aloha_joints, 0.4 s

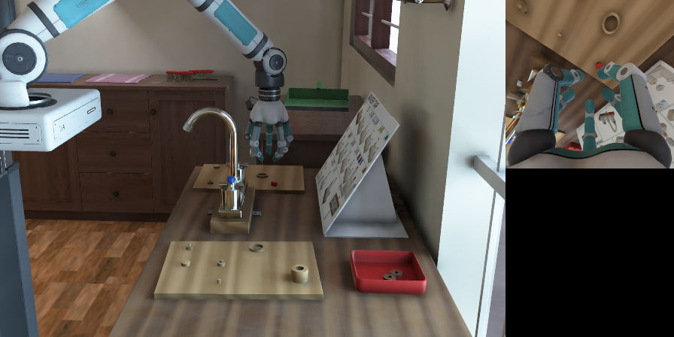R joints -30 48 85 0 47 46, 591 307 910, -1 0 -100, 96 -29 -1, 46, tips 0 -29 146, 32 -10 147, 17 23 147, -20 28 146, -33 -11 147. Torso joints 737. Base. Camera 678 -1242 1352, -8 95 -30, 100 8 0
[-0.521, 0.839, 1.480, 0.008, 0.823, 0.804, 0.29, 0.000, -0.029, 0.146, 0.032, -0.010, 0.147, 0.017, 0.023, 0.147, -0.020, 0.028, 0.146, -0.033, -0.011, 0.147, 0.737, 0.000, 0.000, 0.000]

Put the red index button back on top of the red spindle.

[-0.533, 0.978, 1.362, 0.007, 0.795, 0.826, 0.27, 0.000, -0.029, 0.146, 0.027, -0.009, 0.147, 0.017, 0.024, 0.146, -0.017, 0.024, 0.146, -0.029, -0.009, 0.147, 0.737, 0.000, 0.000, 0.000]
